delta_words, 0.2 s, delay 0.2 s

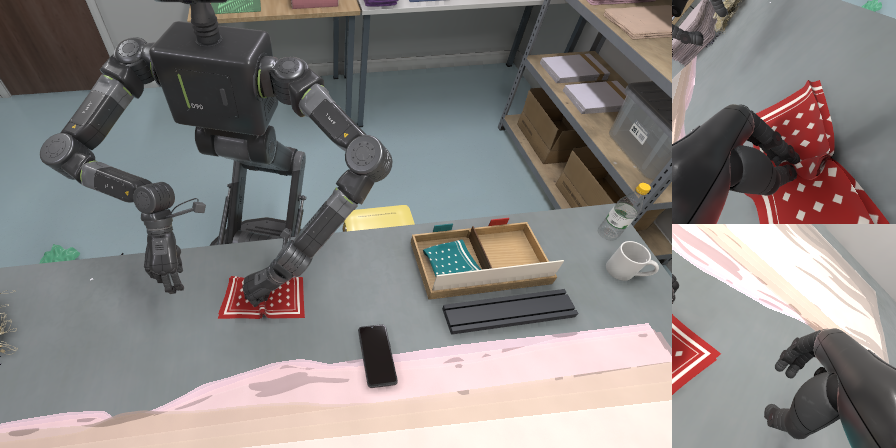R -403 948 598, 0 100 0, 12 0 -99, 40, tips 15 20 124, 24 74 125, 6 74 125, -10 40 66, -21 39 60. L -204 1066 610, -1 100 -1, 99 1 10, 0, tips 13 -38 125, 24 -50 125, 6 -52 126, -10 -40 59, -21 -40 53. Base. Camera 1081, 0 77 64, 100 -1 0

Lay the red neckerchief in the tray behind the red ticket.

R near 1 open 1t500500500i500500500r500500500l501500500 L right 1 up 16 away 1 tipaway 1t503482494i498508497m500509496r500498497l500499498 B500500500
